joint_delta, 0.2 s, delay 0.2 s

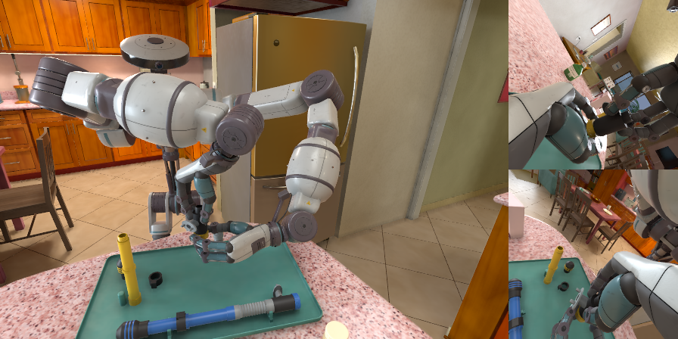R joints 124 -3 -108 70 129 -115 -157, 618 135 233, 2 -1 -100, -69 -72 -1, 22, tips 22 35 153, 29 74 154, 6 79 154. L joints -49 134 24 99 45 58 133, 616 145 168, -50 -86 -4, -86 49 13, 19, tips 21 -36 152, 32 -84 155, 6 -69 150. Torso joints 542. Camera 1204 165 585, -91 17 -38, 17 98 2

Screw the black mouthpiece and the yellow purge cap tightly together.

R482530513478599548711485t504534488i500480492m501487494 L502499500501500500499485t504472490i498529490m500500500
